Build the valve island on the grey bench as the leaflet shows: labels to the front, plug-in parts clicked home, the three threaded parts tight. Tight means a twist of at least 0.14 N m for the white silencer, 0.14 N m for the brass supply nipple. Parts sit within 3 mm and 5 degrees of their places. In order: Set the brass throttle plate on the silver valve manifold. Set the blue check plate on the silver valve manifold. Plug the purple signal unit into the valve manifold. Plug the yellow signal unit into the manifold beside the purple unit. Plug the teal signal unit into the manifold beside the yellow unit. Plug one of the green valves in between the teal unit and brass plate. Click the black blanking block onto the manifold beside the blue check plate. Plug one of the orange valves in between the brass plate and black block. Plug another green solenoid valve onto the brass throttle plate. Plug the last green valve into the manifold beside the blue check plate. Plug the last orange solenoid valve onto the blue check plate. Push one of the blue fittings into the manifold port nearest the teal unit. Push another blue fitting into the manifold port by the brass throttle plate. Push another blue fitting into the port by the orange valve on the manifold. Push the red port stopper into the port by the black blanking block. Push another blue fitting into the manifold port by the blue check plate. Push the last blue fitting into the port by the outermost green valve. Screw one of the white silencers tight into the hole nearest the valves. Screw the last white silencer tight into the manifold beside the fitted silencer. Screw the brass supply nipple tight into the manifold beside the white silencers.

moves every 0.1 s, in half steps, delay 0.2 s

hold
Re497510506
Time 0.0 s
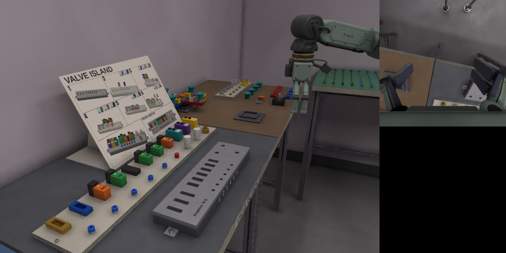C523 R584576467500600500476500403120e670538483

Re489526517
hold
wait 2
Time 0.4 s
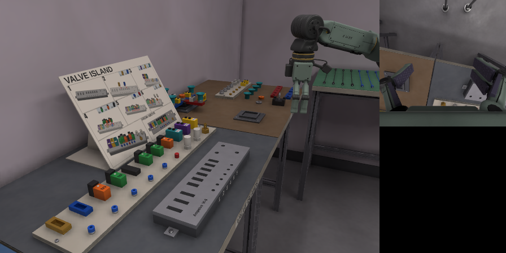C523 R584576467500600500476500403120e669542485

B500501500
B501504499
B503508497
B506513494
B508518492
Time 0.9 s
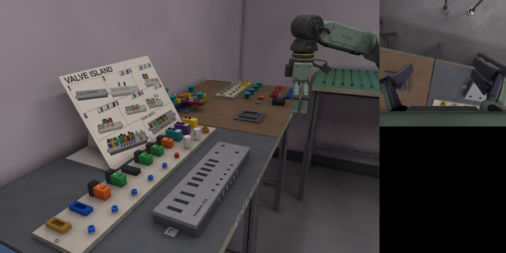C523 R584576467500600500475500403120e668542484

B509523491
B510527490
B512531488
B513533486
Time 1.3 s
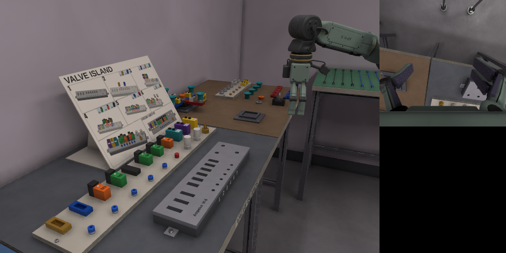C523 R581576463500600500473500404120e666542479

B514537485
B515539484
B516541484
B517542483
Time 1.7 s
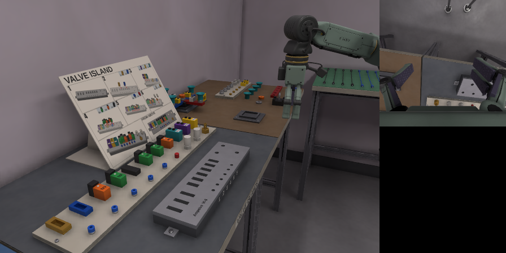C523 R574576453500600500469500405120e659542464

B517542483
B517543483
B517542483
B516540484
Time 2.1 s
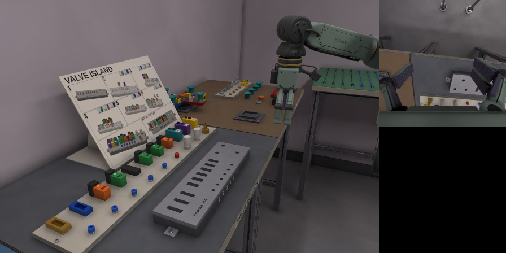C523 R567576445500600500465500406120e652542453

B515539484
B514536485
B514534486
B512531488
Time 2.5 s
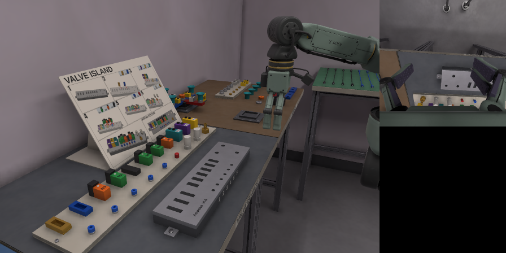C523 R557576434500600500459500409120e642542436

B510527489
B509523491
B508519492
B505513495
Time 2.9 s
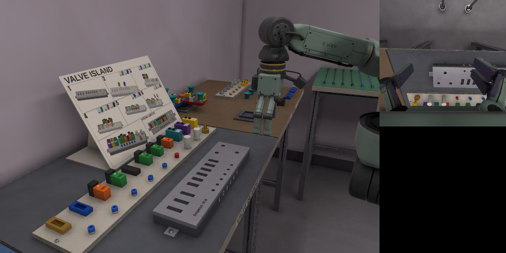C523 R550576428500600500456500410120e636541427

B503508497
B501504498
hold
hold
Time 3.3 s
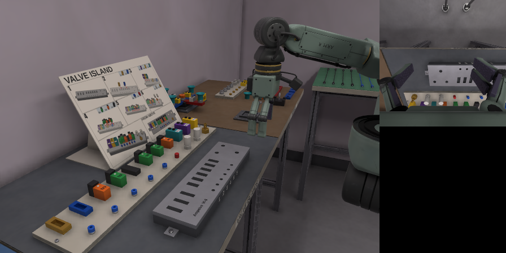C523 R547576425500600500455500411120e634541424

hold
hold
R484502491500538500500
R465504483500578500500e473474506
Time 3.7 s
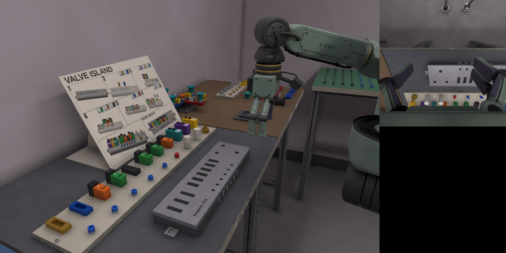C523 R547576425500600500455500411120e634541424

R442506470500592500500e446490530
R424508462500592500460e423496542
R411510455500594500460e403504551
R405510452501594502460e393508550
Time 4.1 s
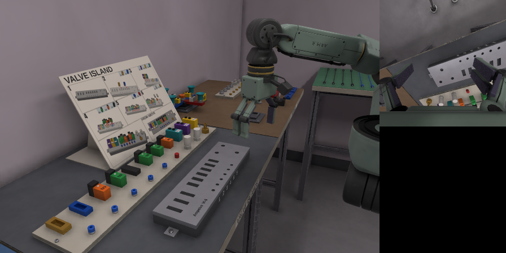C523 R538577420500600500415500447120e623537429

R408510453501592502460e399486528
R404510450499594503460e397478516
R407510451499592503468e394494515
R404512450499594503500e387508514
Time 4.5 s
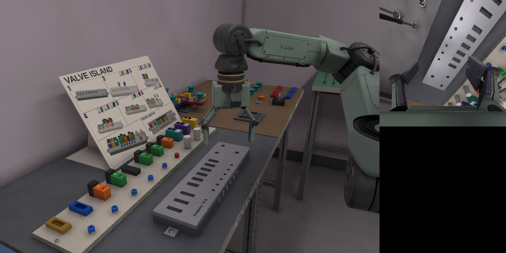C523 R520579411501600500400501507098e605536435

R406512454501590502500e391508505
R405510452501594502500e385514499
R405512452499592503500e394506490
R406512454499590503500e399508482
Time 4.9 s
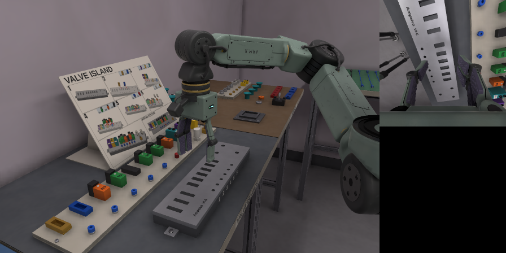C523 R497581399501600500435500576066e574536437

R408512453501592502500e401506474
R405514452501594502500e400512468
R408512453502590504500e411504462
R405514452500594504500e408512457
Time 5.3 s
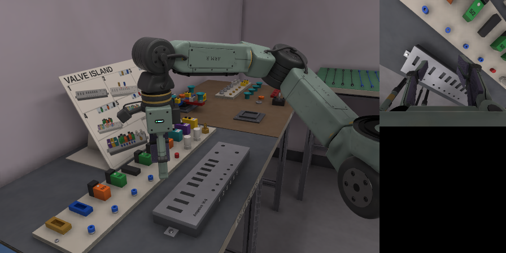C523 R477584388501600500499500600066e551538431

R405514452499594503500e414512451
R404516455501594502500e417504441
R407514455501592502500
R411514455499590503500
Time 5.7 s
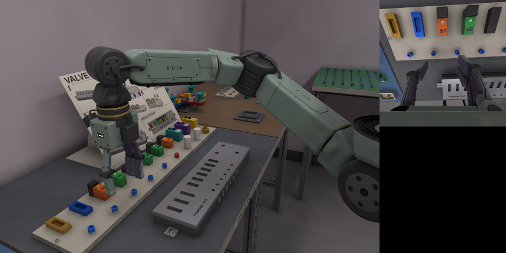C523 R456587377501600500564500577066e531539419

R419516460501592502500
R429518466501594502500
R444516474502592504500
R458516482502590504500
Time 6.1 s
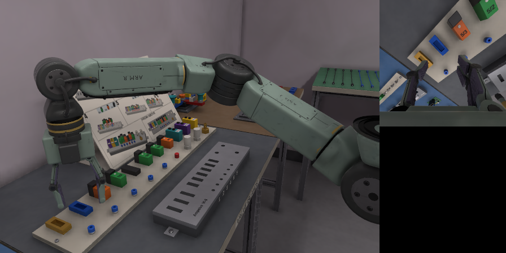C523 R439590369502600500596499526066e520539407

R474516489499570503500
R488514495499546503500
R496508500501524502500
hold
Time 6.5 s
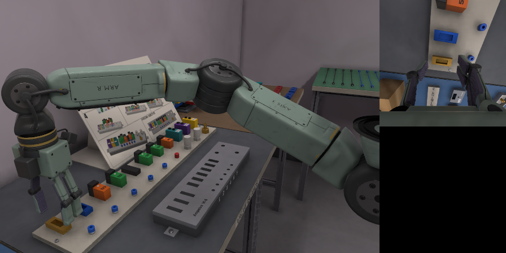C523 R430594364501600500592499461066e513540398

hold
R502510499
R502520499500498500497
R500524500
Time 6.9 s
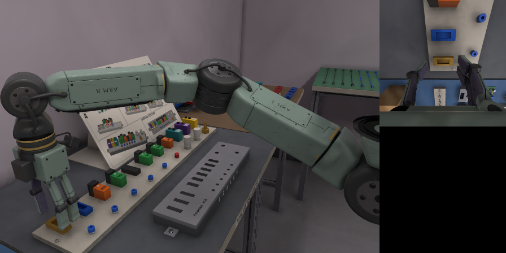C523 R429595364500600500589500454066e513540398

R500520500500500500497
R500512500
R500506500
hold
